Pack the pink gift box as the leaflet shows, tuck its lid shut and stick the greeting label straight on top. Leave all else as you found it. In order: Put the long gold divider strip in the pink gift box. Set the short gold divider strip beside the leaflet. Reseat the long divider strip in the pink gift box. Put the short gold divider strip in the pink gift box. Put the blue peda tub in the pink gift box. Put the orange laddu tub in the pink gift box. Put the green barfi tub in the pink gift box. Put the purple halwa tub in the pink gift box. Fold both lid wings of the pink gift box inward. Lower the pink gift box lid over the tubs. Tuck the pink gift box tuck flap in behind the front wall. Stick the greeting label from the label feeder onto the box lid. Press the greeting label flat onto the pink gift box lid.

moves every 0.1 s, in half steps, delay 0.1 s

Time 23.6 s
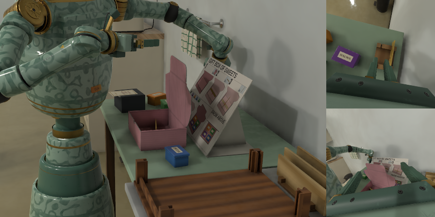C518 R486558605566509575575498434110e385585564 L561633776489588546598501521018e509554785

L512512499500500500514
L526526496
L530532496501500498500
L526526496
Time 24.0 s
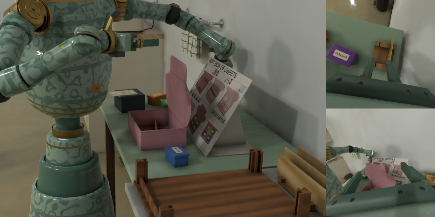C518 R487558605566509575575498434110e385585564 L565638776489588546598501522032e512557781

L513514499
hold
hold
L500498500
hold
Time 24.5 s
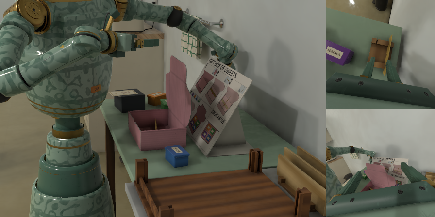C518 R486558605566509575575498434110e385585564 L567639775490588546598500522032e513558779

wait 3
L514504504500498500500
L526512510
L530520511
L526522511
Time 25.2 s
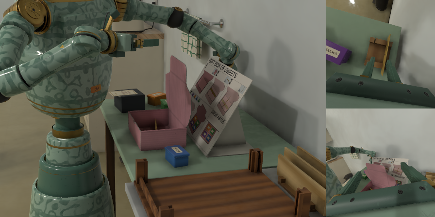C518 R486558605566509575575498434110e385585564 L570641777489588546597500523032e516561775

L516530509
L505534509
L500534509
L499528508
